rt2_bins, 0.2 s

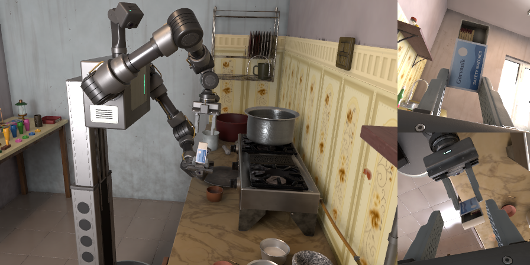R 441 -94 1208, -4 -13 -99, 99 -11 -2, 55. L 434 -141 1097, 10 -81 58, -99 -4 11, 39. Base. Camera 598 -1402 1611, -13 95 -30, 99 15 2

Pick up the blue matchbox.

0 119 120 116 118 128 142 127 122 120 127 120 116 122 170 128 128 128
